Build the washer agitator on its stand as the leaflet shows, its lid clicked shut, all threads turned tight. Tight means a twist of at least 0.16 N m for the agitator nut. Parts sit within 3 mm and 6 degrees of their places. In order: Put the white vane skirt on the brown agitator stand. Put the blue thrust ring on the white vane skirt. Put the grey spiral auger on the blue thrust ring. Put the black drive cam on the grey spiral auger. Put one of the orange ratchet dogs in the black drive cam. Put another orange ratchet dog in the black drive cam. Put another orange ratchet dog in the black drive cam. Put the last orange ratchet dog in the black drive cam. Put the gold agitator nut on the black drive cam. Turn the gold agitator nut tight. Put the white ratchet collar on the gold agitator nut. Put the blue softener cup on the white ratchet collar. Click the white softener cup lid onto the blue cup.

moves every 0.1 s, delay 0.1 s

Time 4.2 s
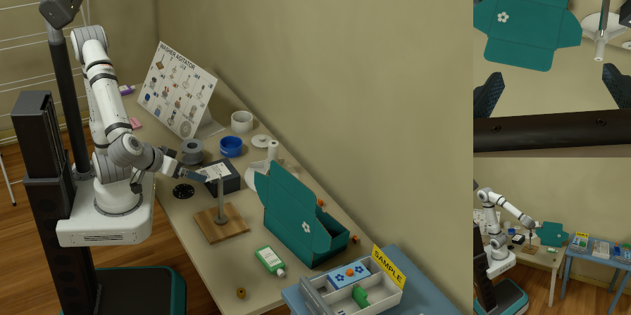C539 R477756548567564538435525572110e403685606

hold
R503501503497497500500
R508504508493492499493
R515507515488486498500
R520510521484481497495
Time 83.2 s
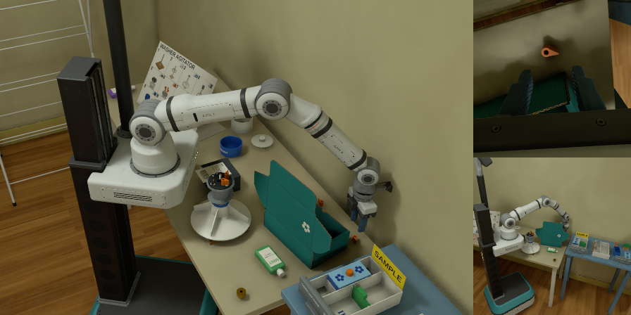C539 R608833574500600500530500405044e534717586

R501508501500504500500
R501516501500509500500
R501523502500512500500
R502523502500512500500
R501526501500510500500
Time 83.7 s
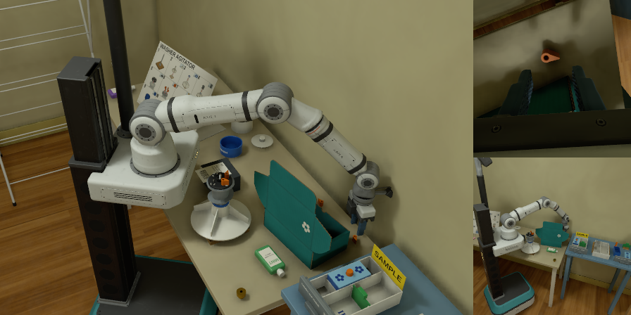C539 R608839574500600500518500402044e536723586

R501527500500507500500
R501523500
R500516500
R500507500
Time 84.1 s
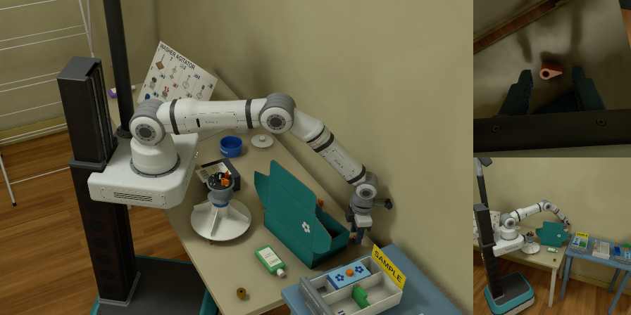C539 R609849574500600500510500400044e538730586

hold
R500500500
R500500500500500500472
hold
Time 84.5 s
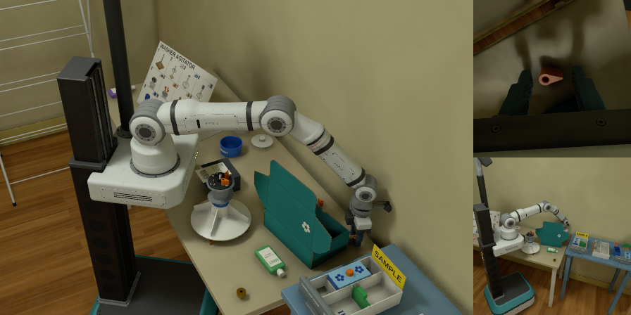C539 R609851574500600500510500400044e538731586

hold
hold
hold
hold
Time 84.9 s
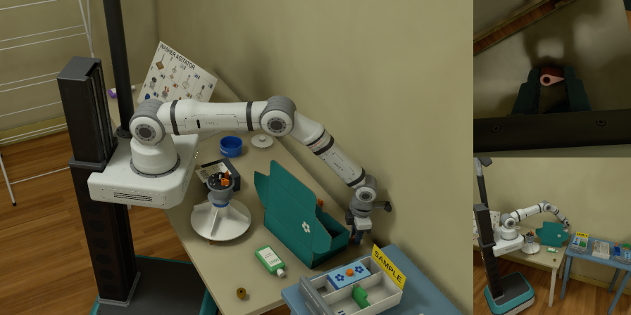C539 R609851574500600500510500400025e538731586

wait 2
R498485500
R497469499
R496456498
R494453498
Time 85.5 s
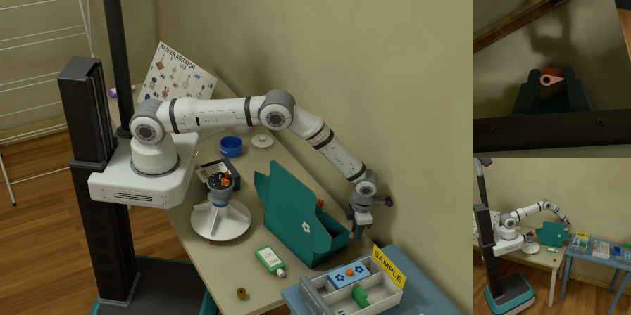C539 R608843574500600500510500400025e537726586

R493447497
R490441497500501500500
R483437495500502500500
R475436494500503500500
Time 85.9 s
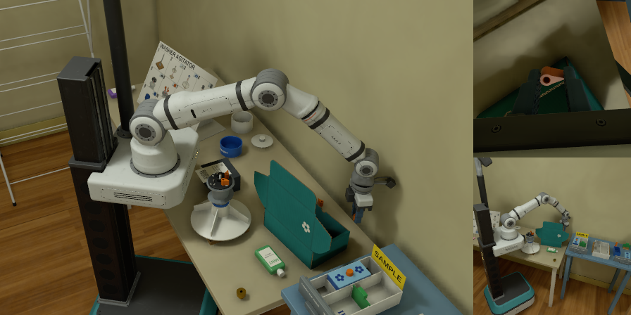C539 R604817573501600500508500400025e529703586

R468437492500504501500
R464438492500505501500
R462439493500505501500
R461439493500505501500
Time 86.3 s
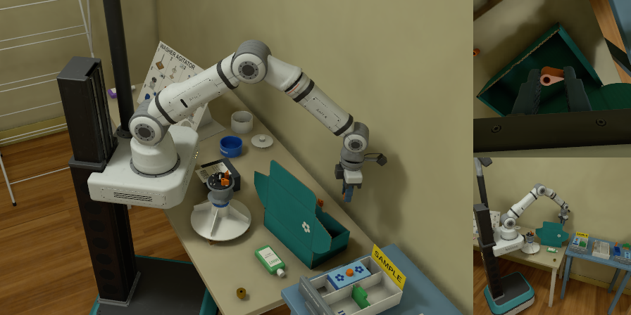C539 R590792570501600500502500400025e513682587

R460441492500506501500
R458443489500508501500
R454448486500510500500
R450452482500512500500
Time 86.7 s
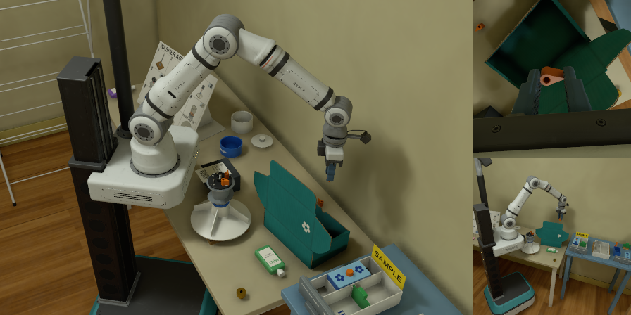C539 R576771566500600500494500400025e499669588

R445459479500514501500
R443465477500517501500
R439472476500519501500
R438478477500521501500
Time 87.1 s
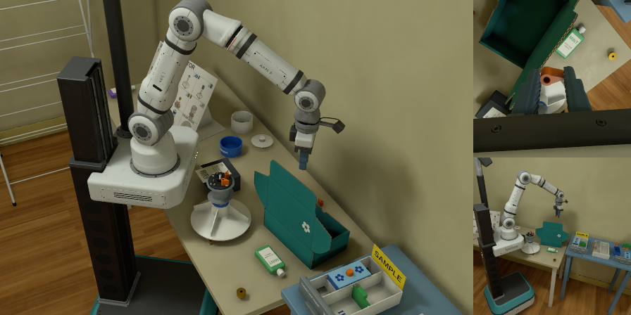C539 R551754557501600500470500405025e472655590

R441484480500520501500
R449488485500518501500
R461491490500514501500
R472494494500510500500
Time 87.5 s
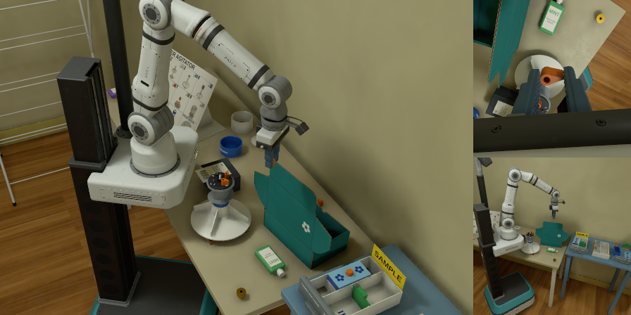C539 R531748551500600500449500414025e458651593

R485497497500505500500
hold
hold
hold
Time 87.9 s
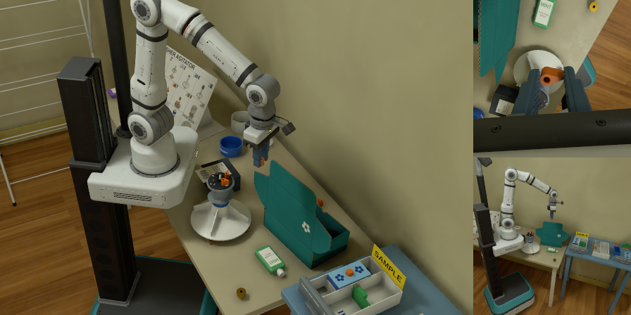C539 R526747550501600500443500418025e452650596

hold
hold
B495500506
B485500516
B474499531
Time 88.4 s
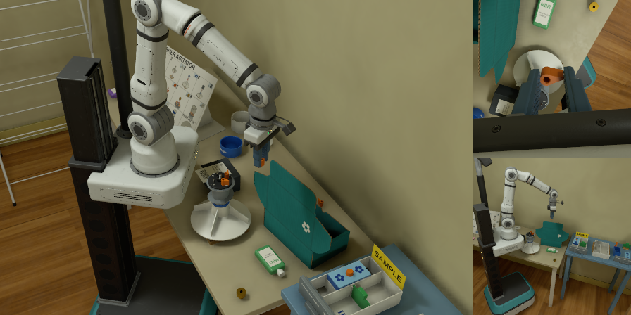C539 R525747550500600500444500417025e450650596

B465499545
R499499501 B457499557
B451498569
B447498577
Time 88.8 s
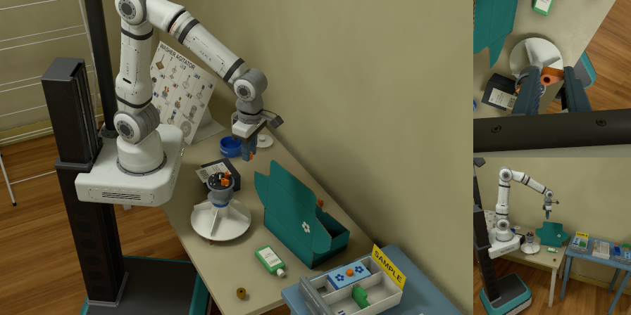C539 R516747558500600500450500414025e440650599

R499500500 B447498581
B449497584
B453496582
B460497573
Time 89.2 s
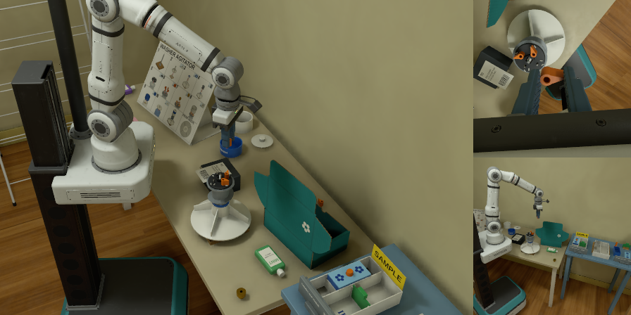C539 R499747576500600500465500406025e414650603

R501500500 B469497563
B478495546
R500500497 B489494527
hold
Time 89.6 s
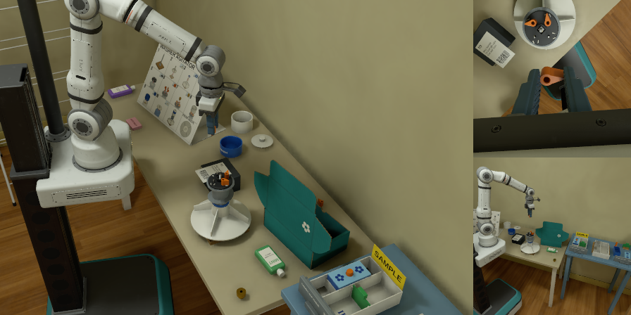C539 R489747589501600500477500403025e405650606

R503501500
hold
hold
hold
